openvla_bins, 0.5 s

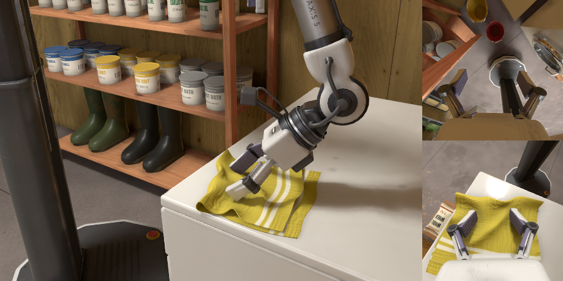R 37 67 737, -70 59 40, 13 -45 88, 77. L 137 -404 1397, 4 89 45, 16 44 -89, 96. Camera 1252, -4 -89 -44

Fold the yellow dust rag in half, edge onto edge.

121 135 115 126 63 95 199 128 128 128 128 128 128 255
